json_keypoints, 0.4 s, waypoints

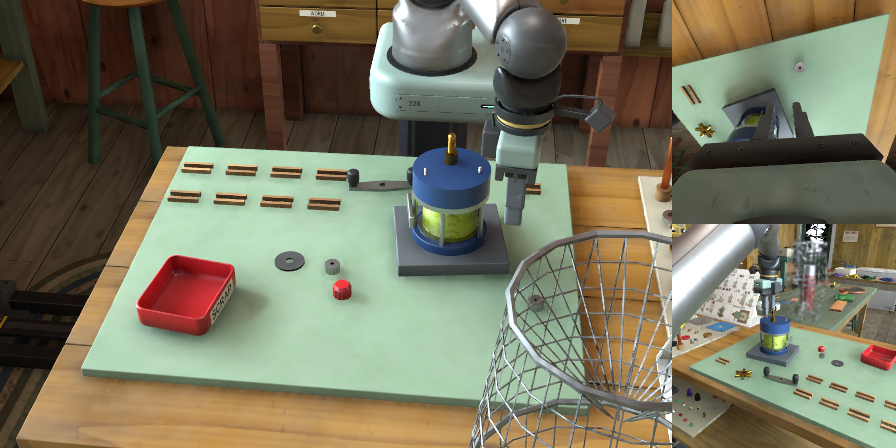R 671 139 139, 0 0 -100, 99 -11 0, 24. Base. Camera 1685 81 855, -79 -13 -59, -14 99 -3
{"arm": {"points": [670.8, 139.8, 259.4, 648.6, 141.9, 139.5, 692.7, 136.8, 139.4]}, "base": [0.0, 0.0, 0.000]}

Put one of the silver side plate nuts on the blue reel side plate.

{"arm": {"points": [708.1, 172.1, 187.5, 690.3, 158.8, 67.6, 726.5, 184.4, 67.5]}}
